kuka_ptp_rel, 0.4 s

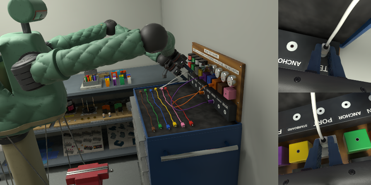R joints 104 22 -113 92 -125 67 -87, 961 -15 154, 68 -11 -72, 17 99 0, 14. L joints 104 30 -125 92 51 -41 79, 983 119 59, 68 -11 -72, 16 99 0, 14. Torso joints 761. Camera 293 -1282 587, 22 90 -37, 96 -28 -10

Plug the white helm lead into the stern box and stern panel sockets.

R: PTP_REL {A1 -0.48, A2 -0.34, A3 -0.05, A4 -2.16, A5 -0.12, A6 -1.39, A7 -1.60}
R: GRIP(0.0)
L: PTP_REL {A1 -0.83, A2 -0.92, A3 0.43, A4 -2.54, A5 0.68, A6 1.00, A7 -1.18}
L: GRIP(0.0)
